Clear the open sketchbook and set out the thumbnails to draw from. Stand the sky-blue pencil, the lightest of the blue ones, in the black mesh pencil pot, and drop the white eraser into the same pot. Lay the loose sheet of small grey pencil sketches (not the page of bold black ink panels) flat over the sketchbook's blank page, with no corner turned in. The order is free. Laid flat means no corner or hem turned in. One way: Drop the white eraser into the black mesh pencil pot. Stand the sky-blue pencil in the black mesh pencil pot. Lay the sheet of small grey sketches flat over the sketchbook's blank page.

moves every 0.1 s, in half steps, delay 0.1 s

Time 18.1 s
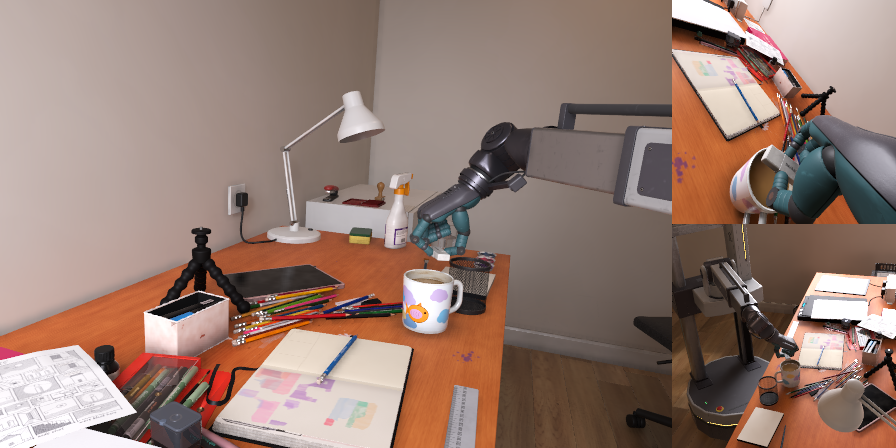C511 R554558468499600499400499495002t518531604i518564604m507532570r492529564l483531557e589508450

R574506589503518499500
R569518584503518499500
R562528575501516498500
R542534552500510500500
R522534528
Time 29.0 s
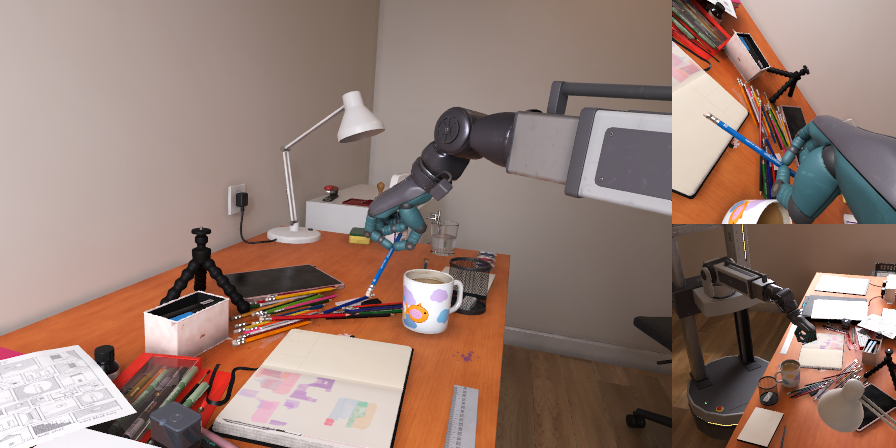C511 R530550452517594529410503543000t517539604i520554603m507532573r492529566l483531558e562502408

R572458570531506483500
R573460572531506483500
R573464572531508483500
R573468574531508483500
R574470575533506481500
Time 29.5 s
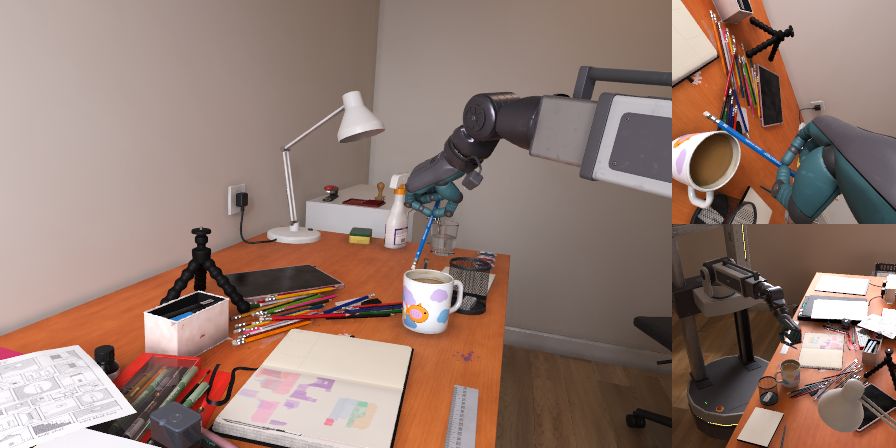C511 R552538473534577554413504550000t517539604i520554603m507532573r492529566l483531558e571499413

R574474575533506481500
R574478575533508481500
R574484575536508480500
R573490574538508479500
R566498568536506480500
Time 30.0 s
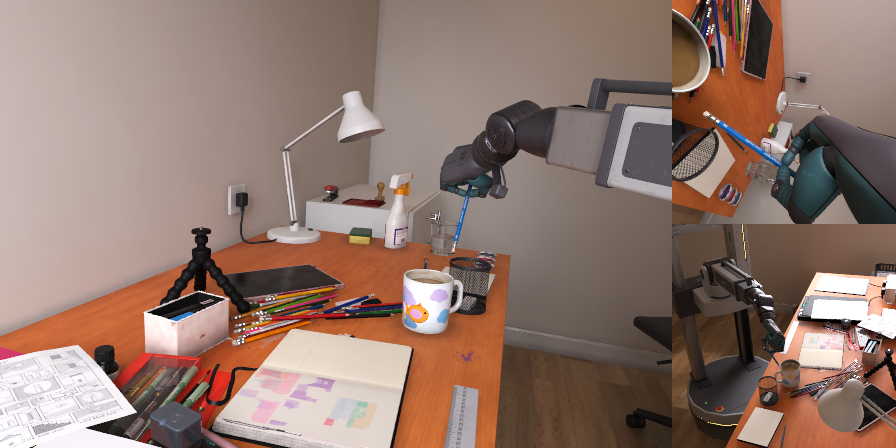C511 R571532491549553570417502556000t517539604i520554603m507532573r492529566l483531558e581504420

R547508549528504486500
R528516530518504489500
R512514514510502495500
hold
hold
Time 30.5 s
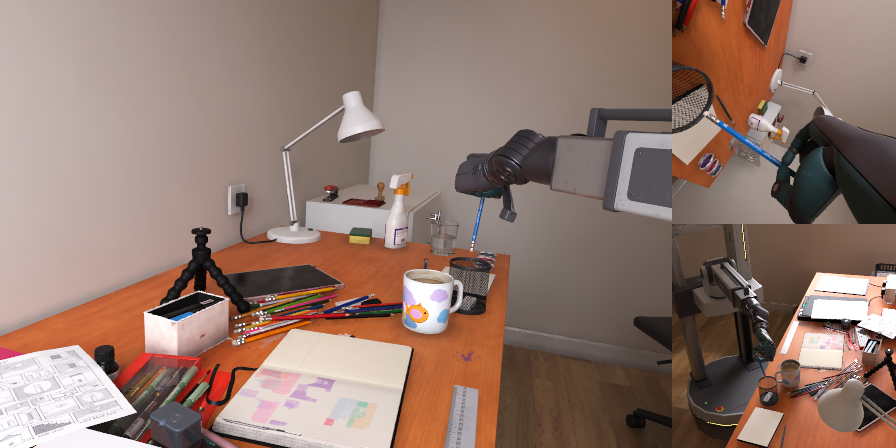C511 R578534499554538575419500558000t517539604i520554603m507532573r492529566l483531558e584511423

hold
R500518500
R498538499
R497556497501500498500
R496566494
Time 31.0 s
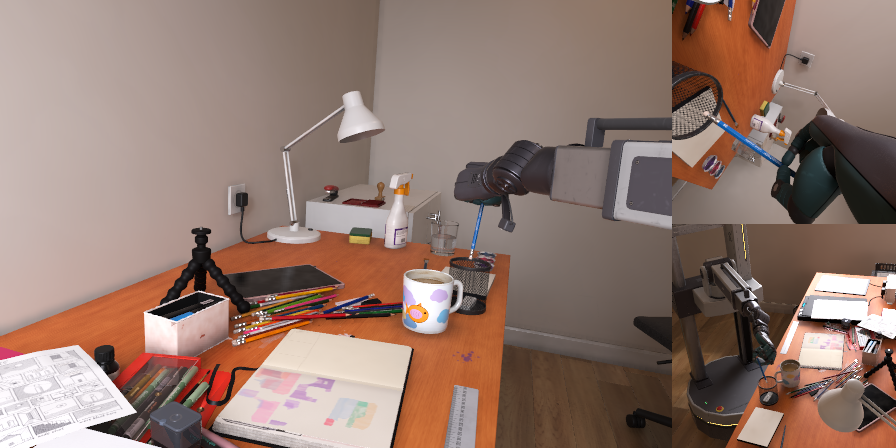C511 R578543498554537575419500559000t517539604i520554603m507532573r492529566l483531558e583517422

R492570491
R490568491
R492558491
R494546492
R497526497
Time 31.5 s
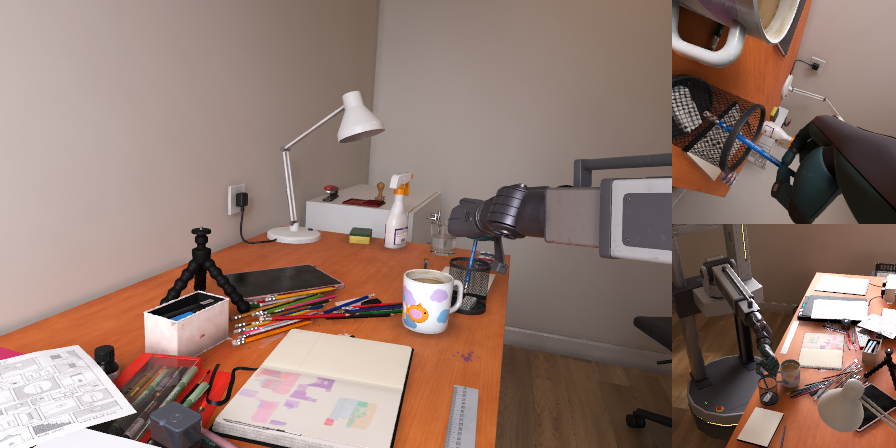C511 R576557496555537575419500559000t517539604i520554603m507532573r492529566l483531558e582531420

R500508500
hold
hold
R500498500i501498499
R498498499t500501500i500499500
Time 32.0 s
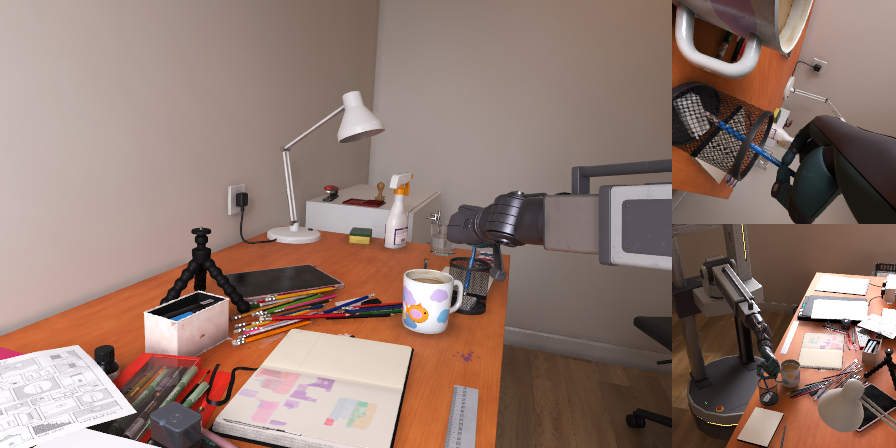C511 R576558495554537575419500559000t517539604i520554603m507532573r492529566l483531558e582531420

R498498499t500499500i500501500r500500499
R497498497r500500499
R491492489t500499500i500501500r499500500
R485484480t500498500i500501500r499500500
R478476470t500496500i499503501r500500499
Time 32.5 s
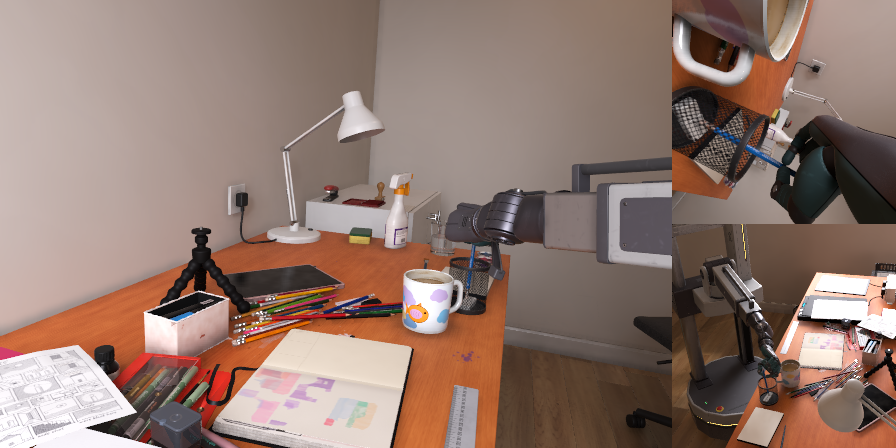C511 R573555492554537575419500559000t517537604i520555603m507532573r492529567l483531559e580529418

R474472464t500493501i498508502m500501507r500500503l500499504
R479474468t500491500i498511502m500502506r500502505l500500504
R483478475t499490500i498512501m500501505r499501506l500501508
R491488489m500501503r499502505l500501505
Rt500497500m500501503l500501505
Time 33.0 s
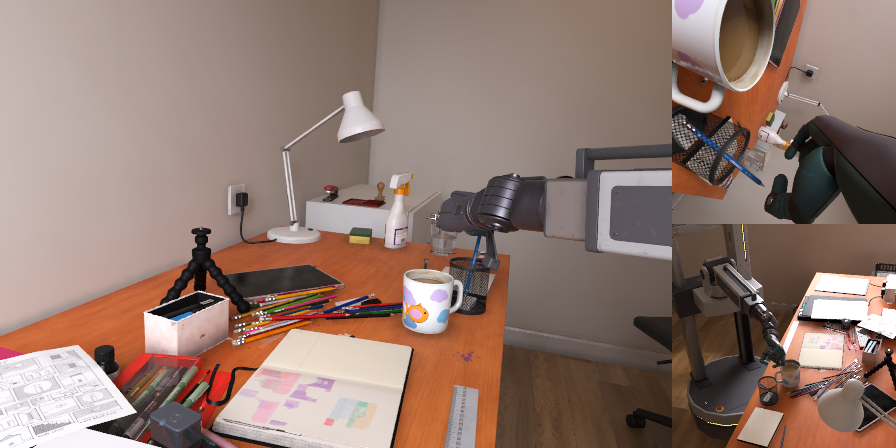C511 R569550485554537575419500559011t517525604i517569605m507534579r491531573l482532565e576524411

Rm500501503r500501503
Rm500501503
Rm499501504l500501502
Rt501498503i500504505m499502508l500500502
Rt502489512i498514513m498512522l500500502
Rt501478516i503525514m498539536r500500501
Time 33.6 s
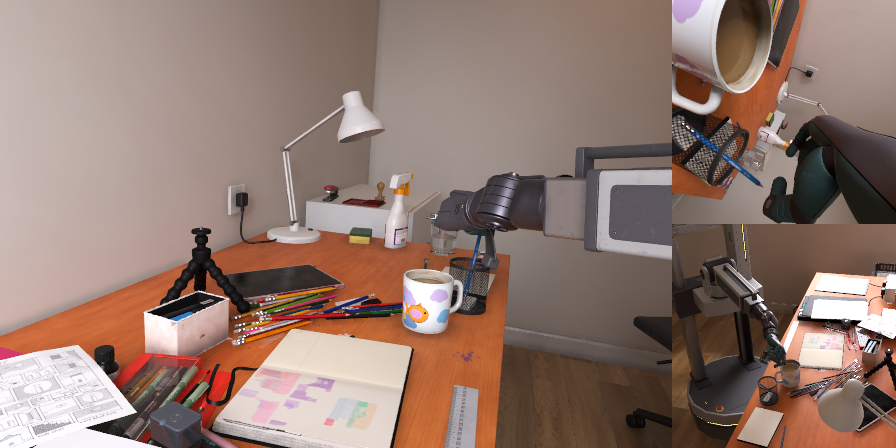C511 R569550485554537575419500559020t518522608i517575611m507538592r491532577l482532569e576524411

Rt499471514i505526508m497560532l500500502
Rt497476507i506516503
Ri505507500m503535503
Ri503504499m503516499
Rt499498500
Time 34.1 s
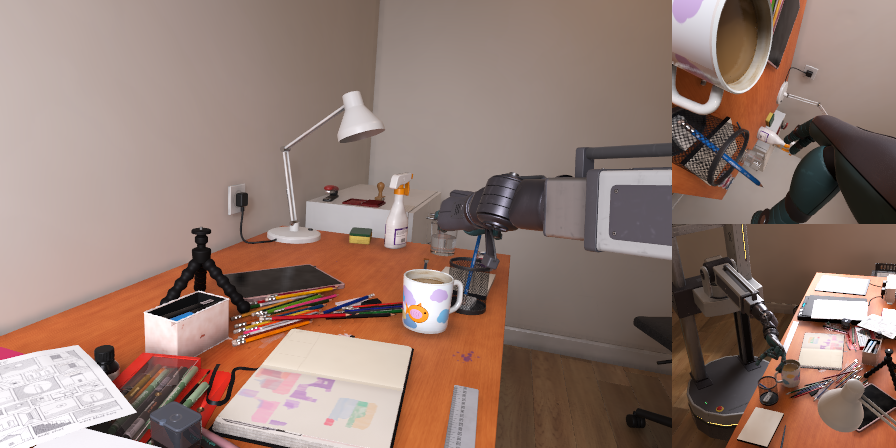C511 R569550485554537575419500559093t516491622i523601620m505602623r491532578l482532570e576524411

R498498499499500502500t499501500i500499500m501498500
R492490493497504503500t499505500i500495502m500492500
R483478488492512506500t500509500i500492502m500489500
R465472478486522512500t500511500i500492502m500489500
R445472463481532521500t500510500i500492502m500489500
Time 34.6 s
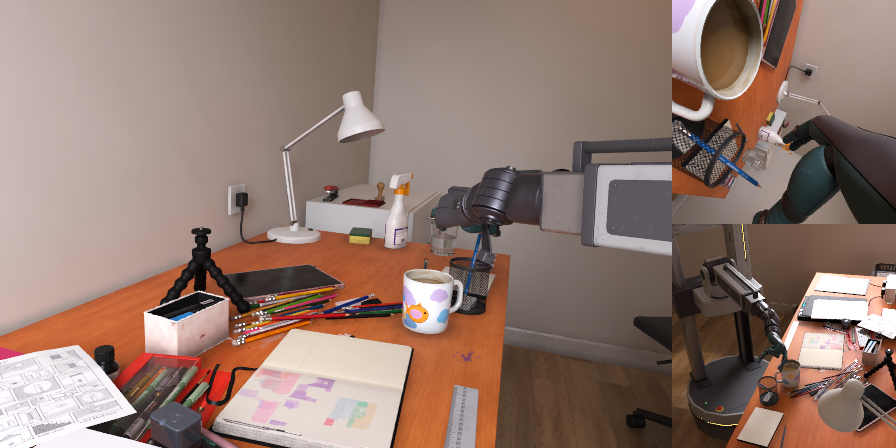C511 R564546482559544568424500565081t515499622i524595621m506593623r491532578l482532570e570519410

R428476451477538524500t500511500i500492502m500489500
R417482445474540523500t500510500i500491501m500489500
R411488444473540525500t500509500i500490501m500489500
R411492444475540525500t500507500i500489500m500489500
R411496444475538524500t500506500i500491500m500488500
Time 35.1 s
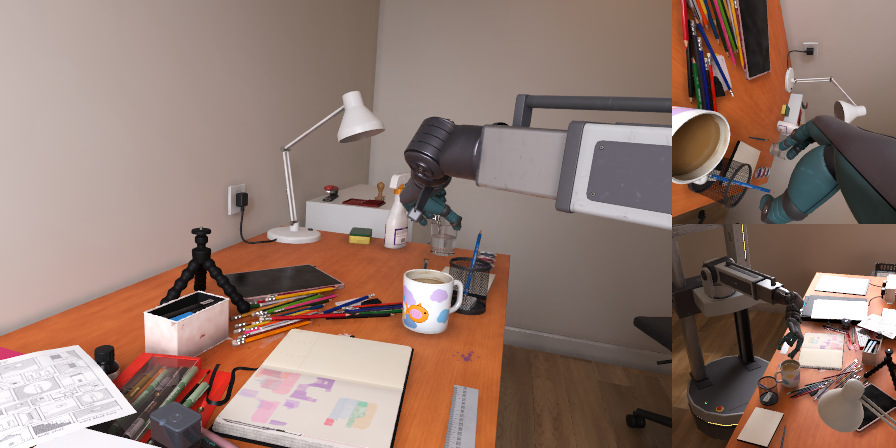C511 R543543466564570532452503588051t515513622i524581623m506576623r491532578l482532570e543505408

R411500444476538522500t500506500i500493500m500495500
R411502444476538522500t500507500i500493500m500495500
R413504444476536522500t500508500i500492500
R413506444476536522500t500508500i500493500
R415510445476536522500t500504500
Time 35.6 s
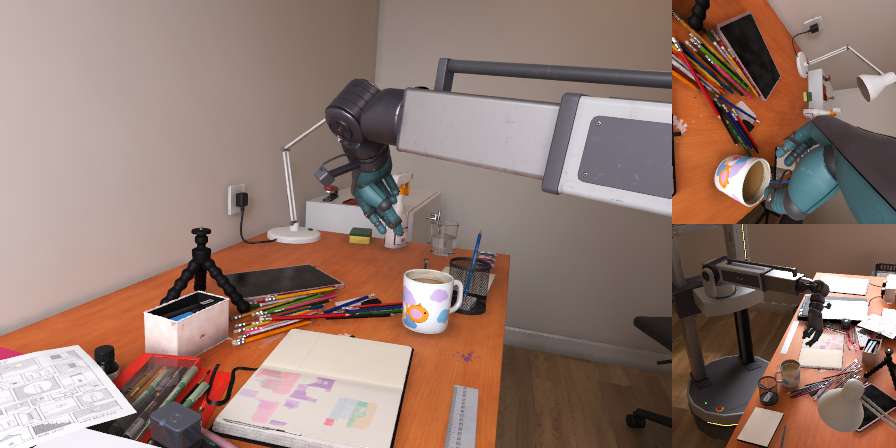C511 R520544450554584499479515597032t515522623i524570623m506568623r491532578l482532570e518497408

R415512445476534522500t500505500
R415512445477534524500
R416514443478534522500
R416516443476536522500
R415518445476536522500
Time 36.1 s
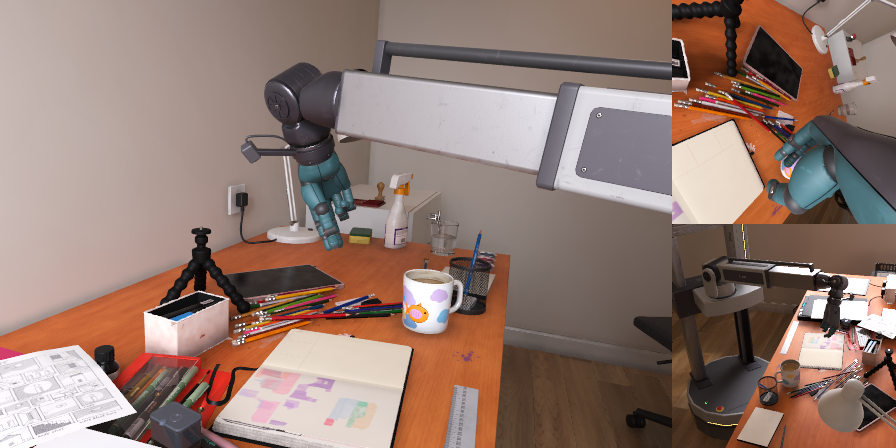C511 R496547433532589467506533594024t516528623i524567623m506568623r491532578l482532570e500494409

R417520445478534522500
R417522444478534522500
R417524444478536522500
R419526444477536524500
R419528444477536524500
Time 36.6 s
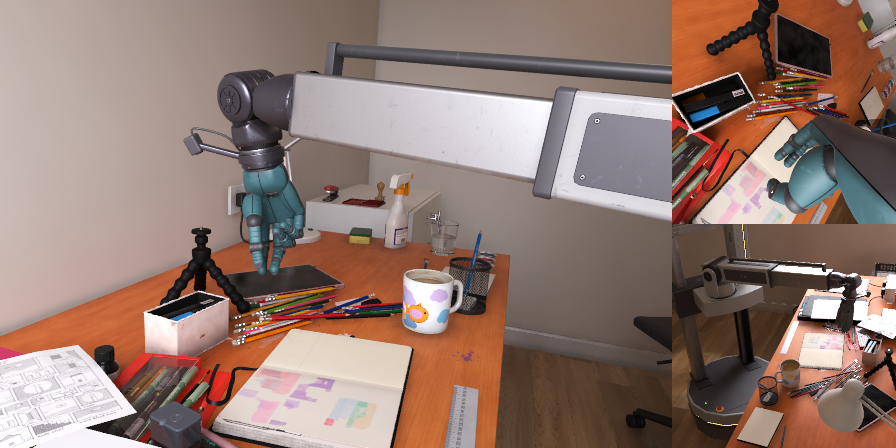C511 R472553416500583444526554580024t516528623i524567623m506568623r491532578l482532570e488498407

R419532444475536524500
R419536444475536524500
R422540443477536524500
R426544444477538524500
R432552450478538522500
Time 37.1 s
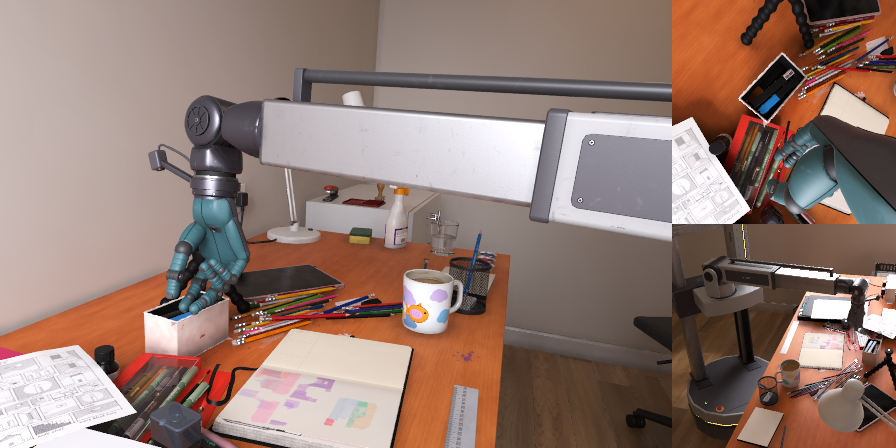C511 R448561399464566434535575556024t516528623i524567623m506568623r491532578l482532570e481509401

R439556455479532520500
R459550470487520515500
R479540487
R492522498
hold
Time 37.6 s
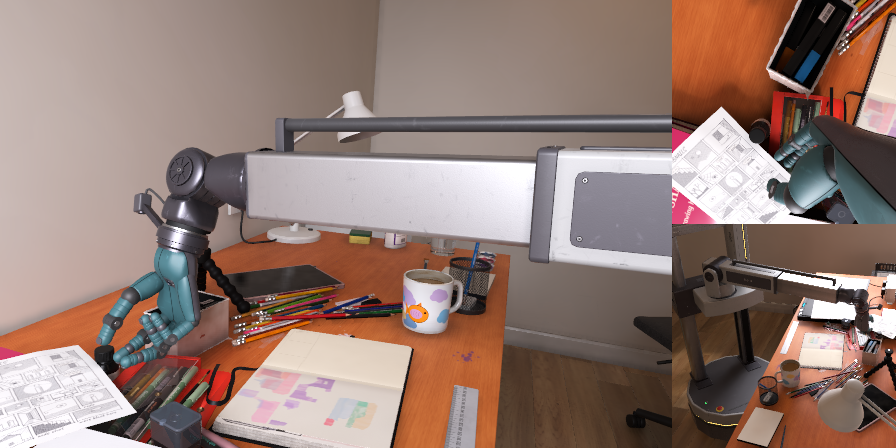C511 R436573390444553436535585540024t516528623i524567623m506568623r491532578l482532570e479521397

hold
R503516499
R501532496
R501530498
R500516500
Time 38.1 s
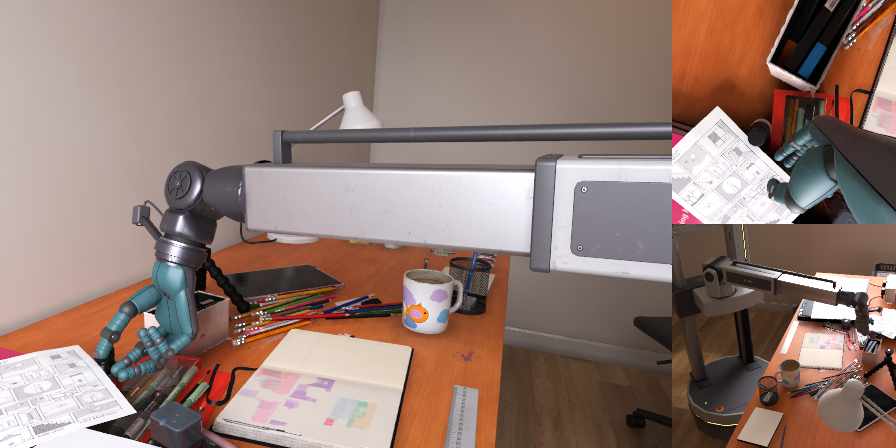C511 R436578389444553436535585540024t516528623i524567623m506568623r491532578l482532570e479525396

R498506499
R496502494
R491500489
R485500482
R483500482
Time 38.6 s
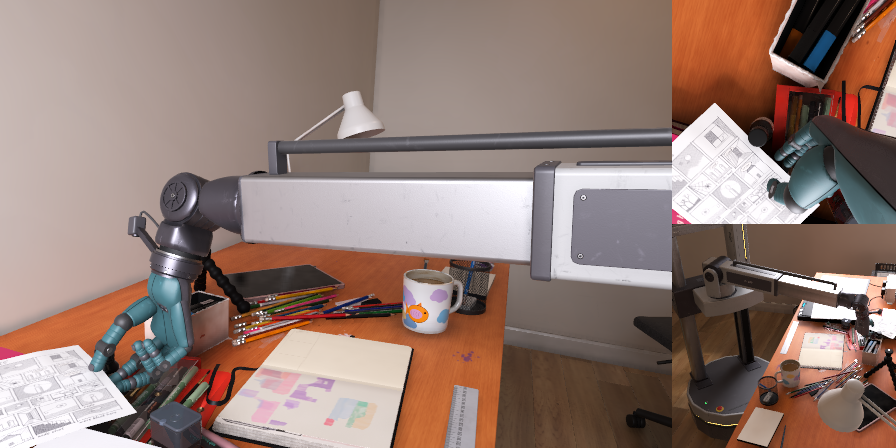C511 R433579386444553436535585540024t516528623i524567623m506568623r491532578l482532570e477526394

R486500485
R492498491
hold
hold
hold
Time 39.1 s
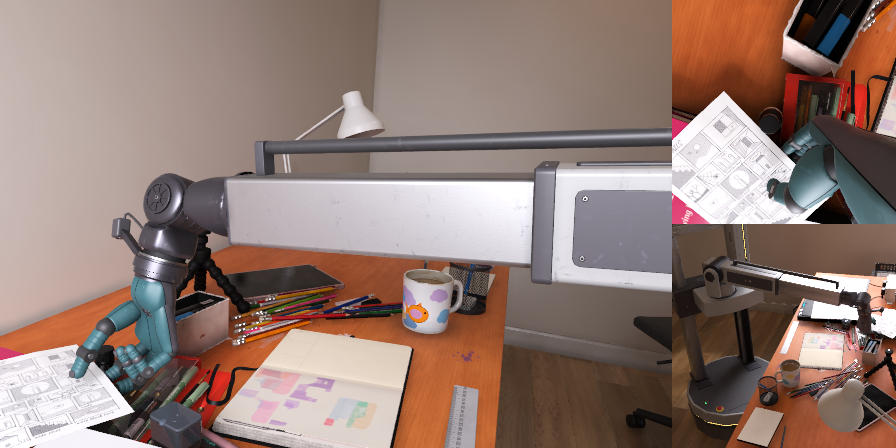C511 R431579384444553436535585540024t516528623i524567623m506568623r491532578l482532570e475526392

hold
R502496501t499503499i500495499m500498500
R502494501t499506500i500492499m500495500
R499492502m500495500
R499492502t500505500m500495500
R501492503t500505500i500497500m500495500
R502492501t500505500i500496499m500495500
